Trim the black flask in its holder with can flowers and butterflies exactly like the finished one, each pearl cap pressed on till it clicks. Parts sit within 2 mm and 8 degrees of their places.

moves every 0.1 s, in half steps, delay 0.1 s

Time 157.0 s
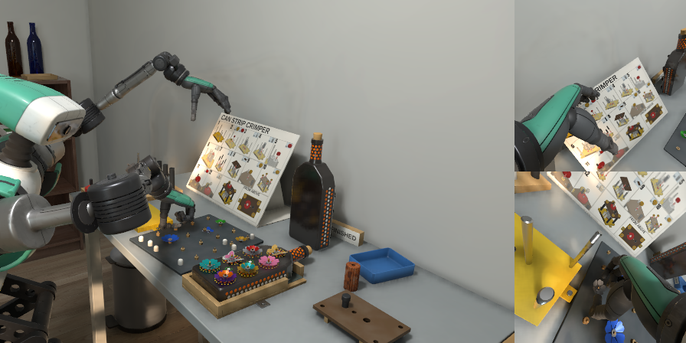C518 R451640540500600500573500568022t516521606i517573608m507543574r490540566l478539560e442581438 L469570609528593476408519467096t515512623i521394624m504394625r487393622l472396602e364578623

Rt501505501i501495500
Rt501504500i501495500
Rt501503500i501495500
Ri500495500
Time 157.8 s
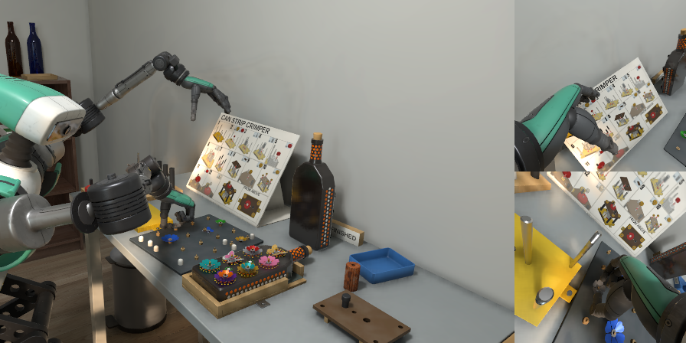C518 R452640540500600500573500568015t517524607i518564608m507543574r490540566l478539560e442581438 L469570609528593476408519467096t515512623i521394624m504394625r487393622l472396602e364578623

Rm500500497l500500498
Rr499501498l500500498
hold
Ri500498500
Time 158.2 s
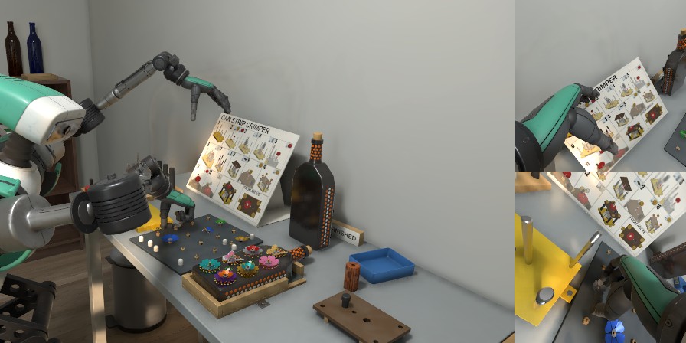C518 R451640540500600500573500568014t517526606i518564607m507544571r490541564l479539558e442581438 L469570609528593476408519467096t515512623i521394624m504394625r487393622l472396602e364578623

hold
R498492501
R499484498
R501472497500502500500
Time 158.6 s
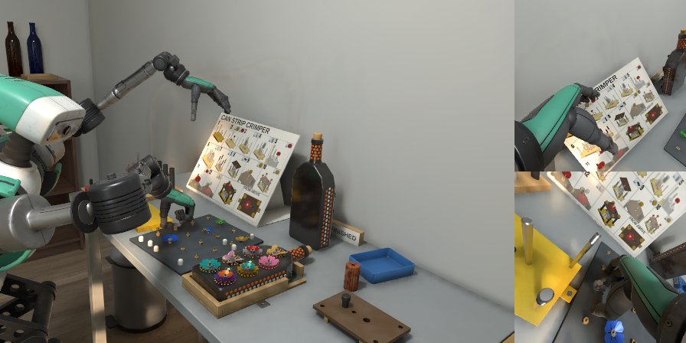C518 R451639541500600500573500568013t517526606i518564608m507543571r490541563l479539557e442581438 L469570609528593476408519467096t515512623i521394624m504394625r487393622l472396602e364578623

R505462493
R520454478500508500500
R541452458500514500500e485484463
R555458442500516500500e482488448
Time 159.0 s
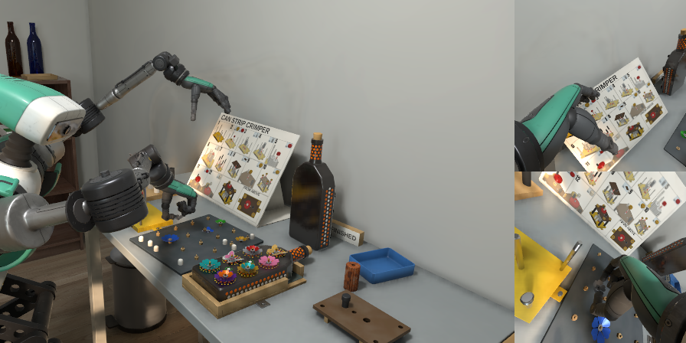C518 R454631537500600500576500565013t517526606i518564608m507543571r490541563l479539557e441579436 L469570609528593476408519467096t515512623i521394624m504394625r487393622l472396602e364578623

R564468433500514500500e482500444
R567474429500514500500e483508446
R567484426498512501500e483514446
R570486427498510501500e482512453
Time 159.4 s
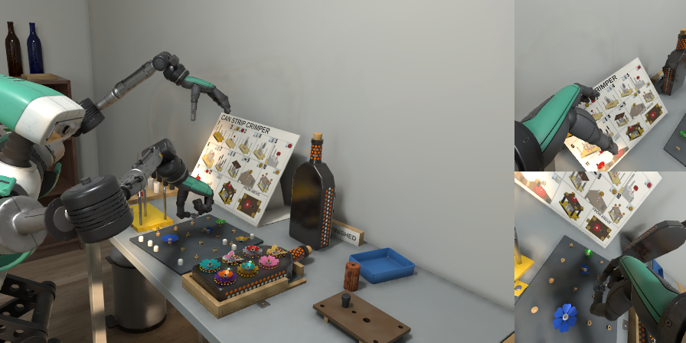C518 R468625523500600500583500556013t517526606i518564608m507543571r490541563l479539557e437578425 L469570609528593476408519467096t515512623i521394624m504394625r487393622l472396602e364578623

R571488429500510500500
R568490428499510498500
R570490427499510498500
R570494427500512500500
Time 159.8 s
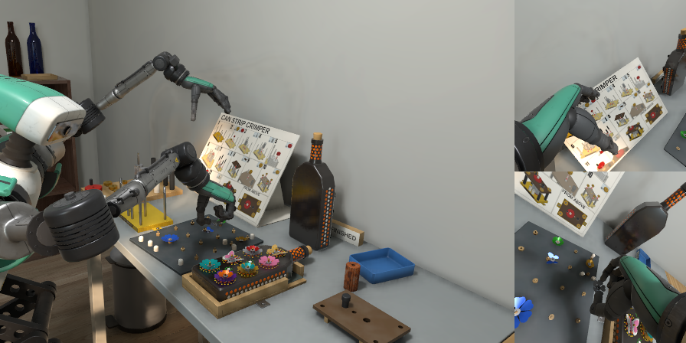C518 R481623510500600500586500551013t517526606i518564608m507543571r490541563l479539557e434581415 L469570609528593476408519467096t515512623i521394624m504394625r487393622l472396602e364578623

R568496428500512500500e488510477
R568498428500510500500e487506480
R570498427499510498500e489504483
R570502427499512498500
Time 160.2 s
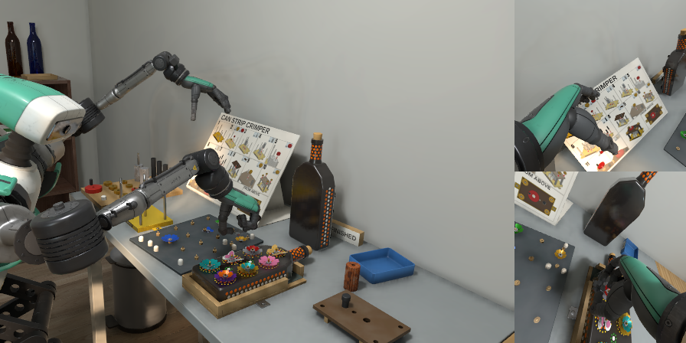C518 R498622492499600500590500543013t517526606i518564608m507543571r490541563l479539557e431584410 L469570609528593476408519467096t515512623i521394624m504394625r487393622l472396602e364578623

R567502431500514500500
R558504438500516500500
R545506449499514498500
R528510467499510498500
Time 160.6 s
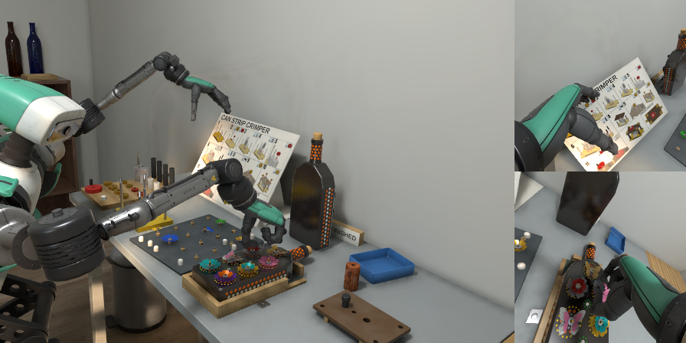C518 R511622478500600500594500534013t517526606i518564608m507543571r490541563l479539557e430586408 L469570609528593476408519467096t515512623i521394624m504394625r487393622l472396602e364578623

R514514484
R506510495
R502504499
hold
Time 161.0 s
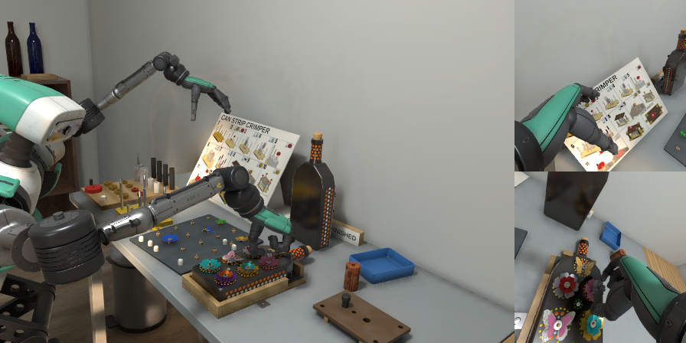C518 R515625475500600500595500531013t517526606i518564608m507543571r490541563l479539557e430587408 L469570609528593476408519467096t515512623i521394624m504394625r487393622l472396602e364578623

hold
R499502498500502500500
R499504498
R499504498
R500504500
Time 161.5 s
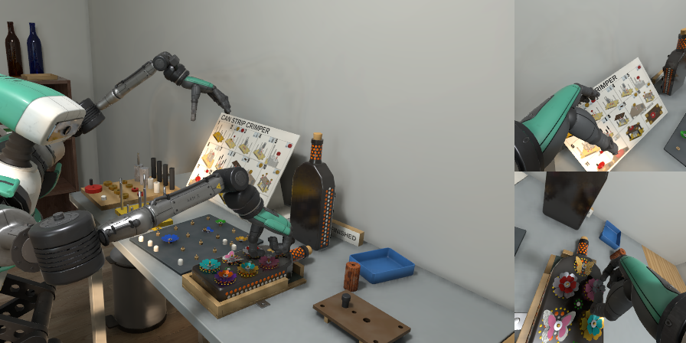C518 R514625475500600500595500530013t517526606i518564608m507543571r490541563l479539557e430587408 L469570609528593476408519467096t515512623i521394624m504394625r487393622l472396602e364578623

R500504500
R498506501
hold
hold
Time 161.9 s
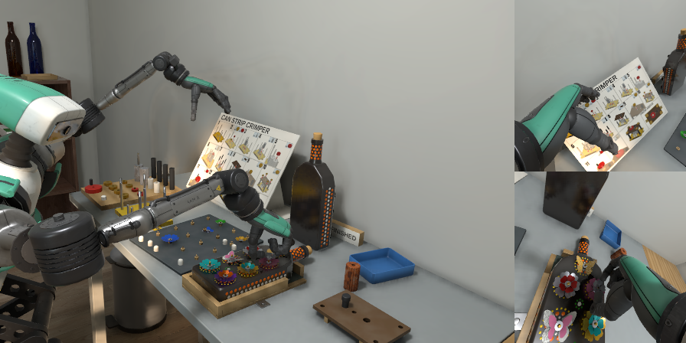C518 R514627475500600500595500530013t517526606i518564608m507543571r490541563l479539557e430588408 L469570609528593476408519467096t515512623i521394624m504394625r487393622l472396602e364578623

hold
R500502500
R500506500
R500506500i500499500
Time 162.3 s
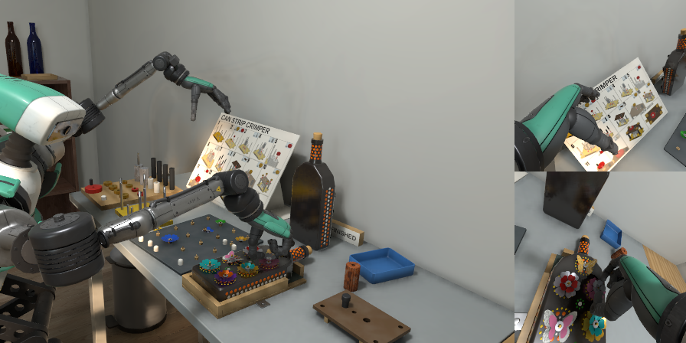C518 R514627475500600500595500530013t517526606i518564608m507543571r490541563l479539557e430588408 L469570609528593476408519467096t515512623i521394624m504394625r487393622l472396602e364578623

Rt500499500i500501500
Rt500498500i500502500
Rt500497500i500503500
Rt499495500i499507500m500500501r500500501l500500501
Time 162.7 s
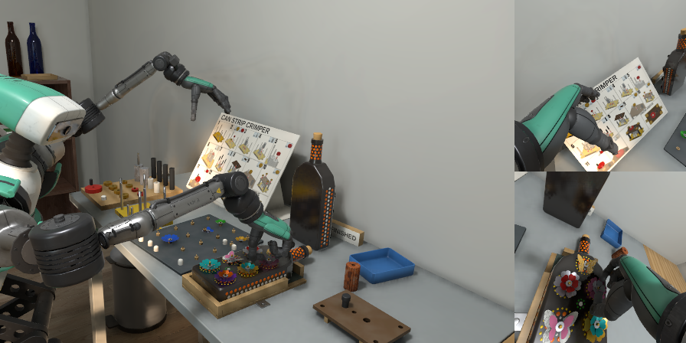C518 R514628475500600500595500530015t517524606i518566608m507543571r490541563l479539557e430588408 L469570609528593476408519467096t515512623i521394624m504394625r487393622l472396602e364578623

Rt500498500m500500502r500500502l500500502
Rm500500503
Rr500500502l500500502
hold
Rr500499501l501500501
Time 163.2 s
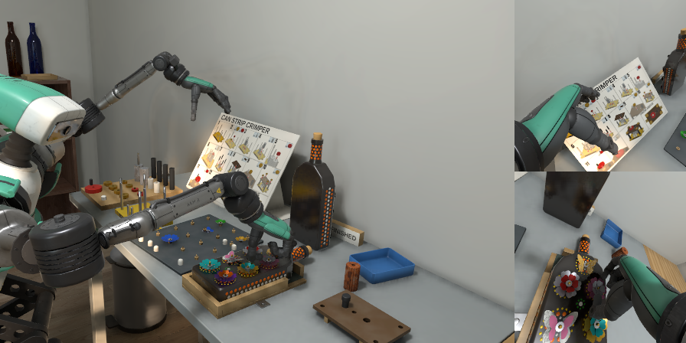C518 R514628475500600500595500530021t517521606i517572608m507543574r490541565l478539559e430588408 L469570609528593476408519467096t515512623i521394624m504394625r487393622l472396602e364578623

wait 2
R499492498
R496484502500498500500t500502501i500497500
R490482515500488500500t500503500i501496499
R482484530500478500500t501512497i502488495m500500498r500500498l500500498e503490505
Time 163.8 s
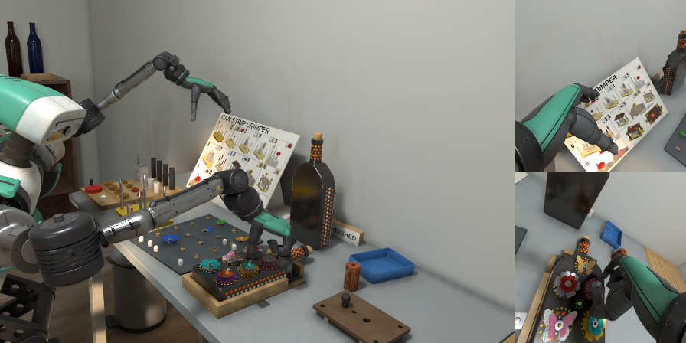C518 R514626475500600500595500531020t517522606i517570608m507543574r490540566l479539560e430588408 L469570609528593476408519467096t515512623i521394624m504394625r487393622l472396602e364578623

R468488551500470500500t500503500i500499500m499500501r501500500l500499500e504490507
R455490569500468500500t501506498i501494498m500500499r500500499l500500499e507492512
R448496582500468500500t500496501i499505502m500500501r500500501l500500501e511494517
R445498588500470500500m500500501
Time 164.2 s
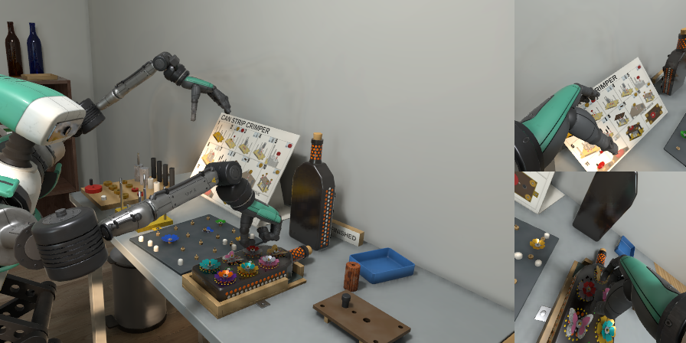C518 R507624487500600500586500551009t518530605i518563606m506543573r490540565l479539559e431586409 L469570609528593476408519467096t515512623i521394624m504394625r487393622l472396602e364578623

R445502588500472500500
R445502588500474500500
R445506588501476502500e518492534
R445508588501476502500e519488540
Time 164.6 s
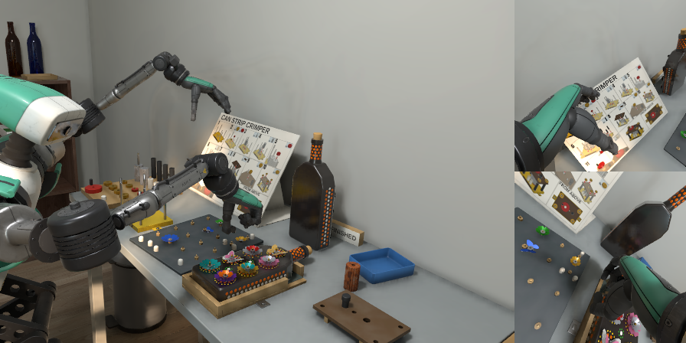C518 R495624506500600499574500567015t517526606i517569607m506543574r490540566l478539560e435585415 L469570609528593476408519467096t515512623i521394624m504394625r487393622l472396602e364578623

R445510588502474499500
R444516586502472499500
R445522585500470500500
R448528582500470500500e520504551
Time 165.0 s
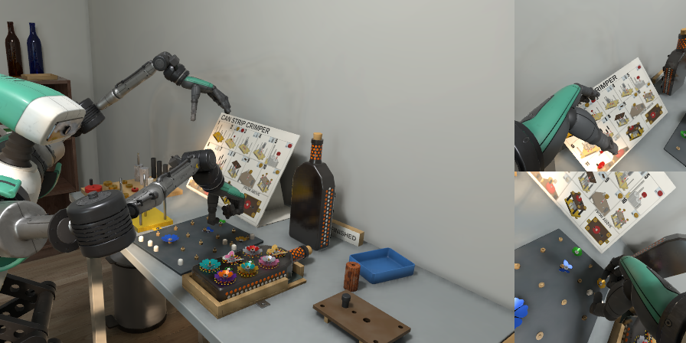C518 R483627525500600500559500581015t517526606i517569607m506543574r490540566l478539560e439584424 L469570609528593476408519467096t515512623i521394624m504394625r487393622l472396602e364578623

R458534570501468502500e516508544
R466538552501470502500
R481534528502480499500
R492528511
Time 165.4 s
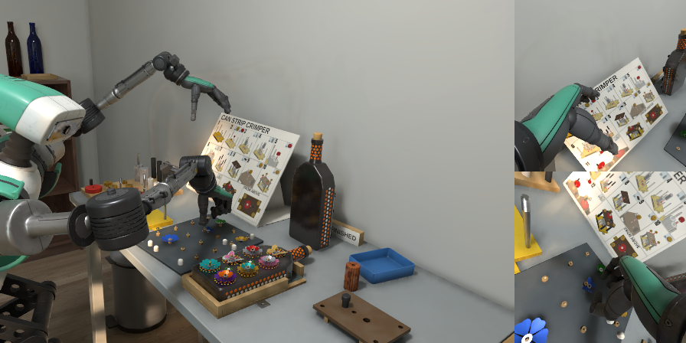C518 R475635538500600499540501591015t517526606i517569607m506543574r490540566l478539560e443586433 L469570609528593476408519467096t515512623i521394624m504394625r487393622l472396602e364578623

R498516501
R500508500
hold
hold
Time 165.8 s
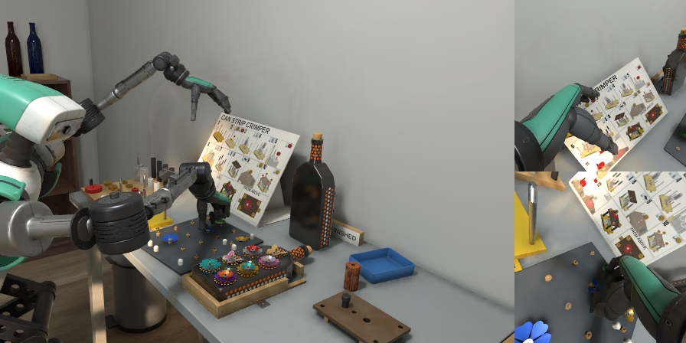C518 R474638539500600500539500592015t517526606i517569607m506543574r490540566l478539560e443588434 L469570609528593476408519467096t515512623i521394624m504394625r487393622l472396602e364578623

hold
R500506500
R500512500
R500516500
R500514500
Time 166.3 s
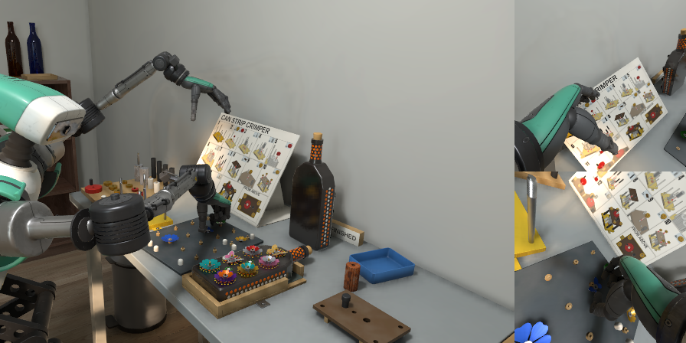C518 R475640539500600500539500592015t517526606i517569607m506543574r490540566l478539560e444589434 L469570609528593476408519467096t515512623i521394624m504394625r487393622l472396602e364578623

R500512500
hold
hold
R500502500t500502500i500498500
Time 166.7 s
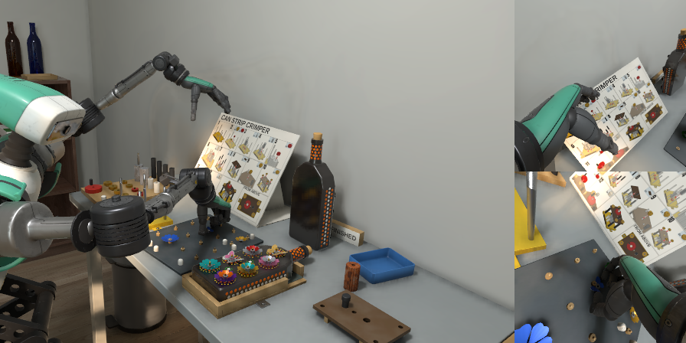C518 R475642539500600500539500592015t517526606i517568607m506543574r490540566l478539560e444590434 L469570609528593476408519467096t515512623i521394624m504394625r487393622l472396602e364578623

Rt500504501i500496501
Ri500496501
Rt500503500i500495500
Rt500498499i500499499
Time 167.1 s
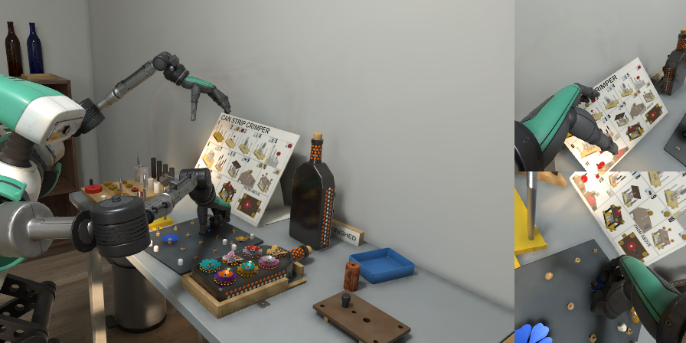C518 R475642539500600500539500592011t517528607i517565608m506543574r490540566l478539560e444590434 L469570609528593476408519467096t515512623i521394624m504394625r487393622l472396602e364578623

Rt500499499i500499499m500500498r500500499l501500499
Rt500501499i500498499r500501498l501500498
Ri500499500m500500497
Rt500501500r500500498l500501498
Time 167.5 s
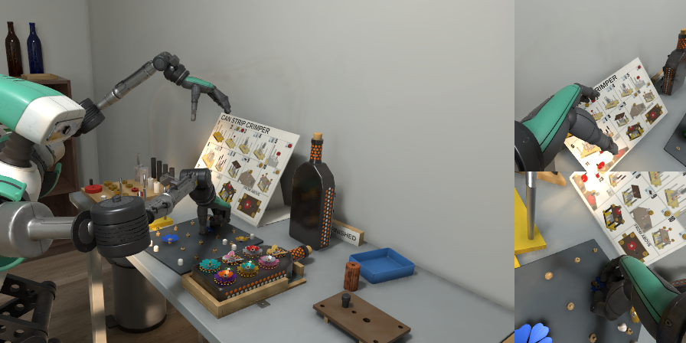C518 R475642539500600500539500592011t517528606i518564607m506543572r490541564l479539558e444590434 L469570609528593476408519467096t515512623i521394624m504394625r487393622l472396602e364578623

hold
hold
Rm500500499
R497496499
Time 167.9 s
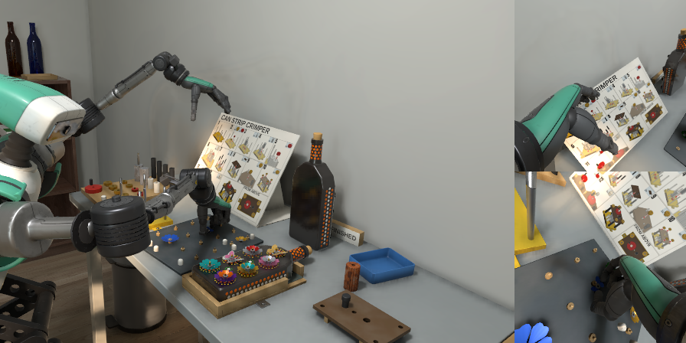C518 R475642539500600500539500592011t517528606i518564607m506543571r490540563l479540557e444590434 L469570609528593476408519467096t515512623i521394624m504394625r487393622l472396602e364578623

R497488499
R500474500
R500460500
R503458496500508500500
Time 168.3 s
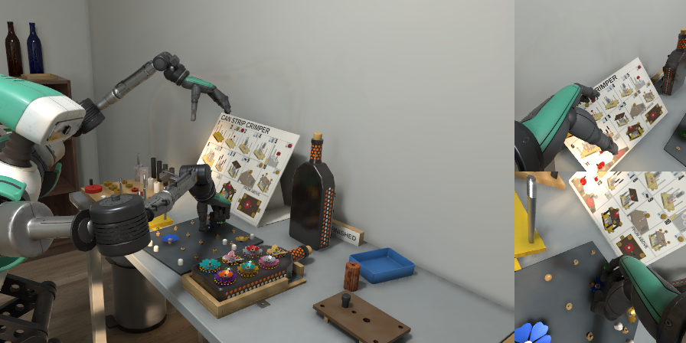C518 R475638539500600500539500592011t517528606i518564608m506543570r490540563l479540557e444589434 L469570609528593476408519467096t515512623i521394624m504394625r487393622l472396602e364578623

R505464493500524500500e494474497
R510470488500534500500e492468497
R513474482500538500500e491470496
R517478477500538500500
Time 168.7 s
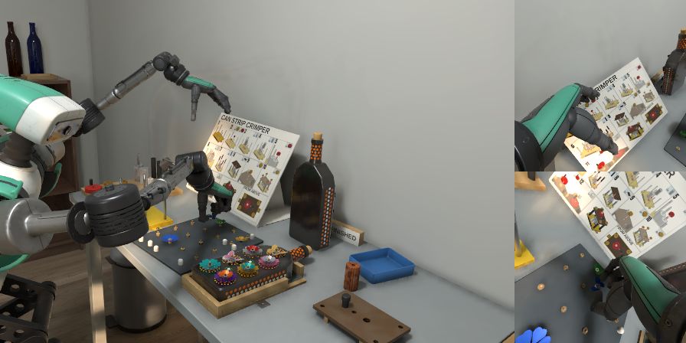C518 R476631537500600500555500584011t517528606i518564608m506543570r490540563l479540557e442584434 L469570609528593476408519467096t515512623i521394624m504394625r487393622l472396602e364578623

R520480474500538500500
R525482471500540500500
R528484467500540500500
R531484464500538500500
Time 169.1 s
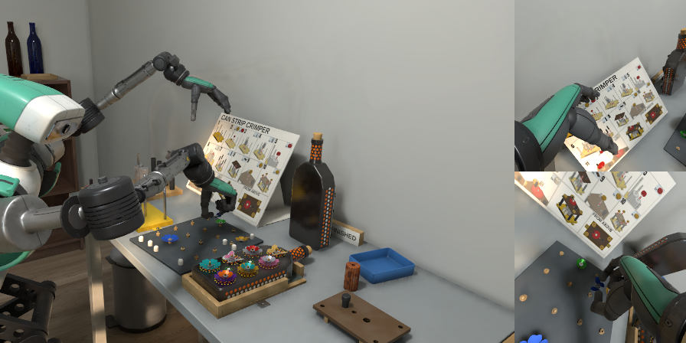C518 R481627531500600500577500564011t517528606i518564608m506543570r490540563l479540557e441580432 L469570609527593476408519467096t515512623i521394624m504394625r487393622l472396602e364578623

R531486461498538501500e492484493
R533486460498538501500e493484495
R534488457500538500500e494486497
R536490456499538498500
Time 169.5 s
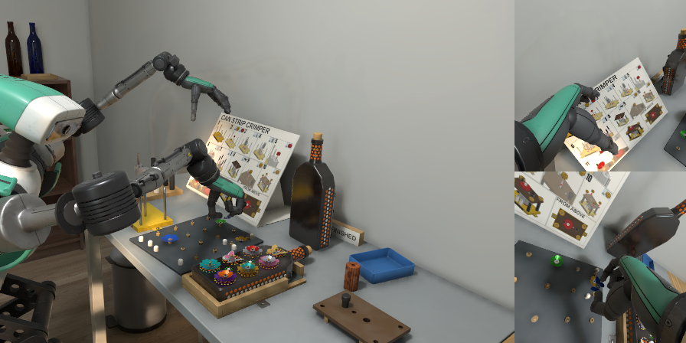C518 R488624523499600500591500540011t517528606i518564608m506543570r490540563l479540557e439578431 L469570609528593476408519467096t515512623i521394624m504394625r487393622l472396602e364578623

R537494454499538498500
R539492454500538500500
R538494453500538500500
R537494454498538501500
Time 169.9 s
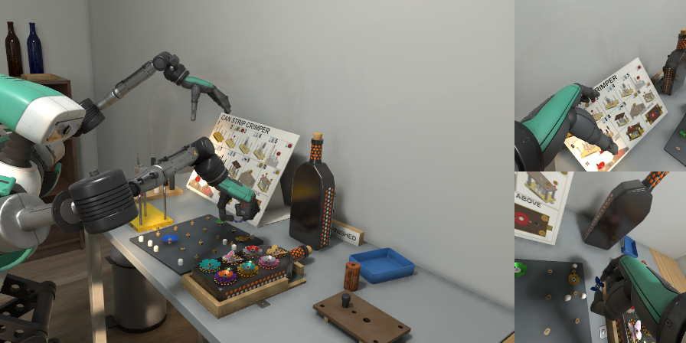C518 R496623513500600501599500513011t517528606i518564608m506543570r490540563l479540557e439576430 L469570609528593476408519467096t515512623i521394624m504394625r487393622l472396602e364578623

R537496454498540501500t501501500i500498500r500501499
R538498455500540500500e502494512
R537498458500538500500e499490512
R535498459499538498500
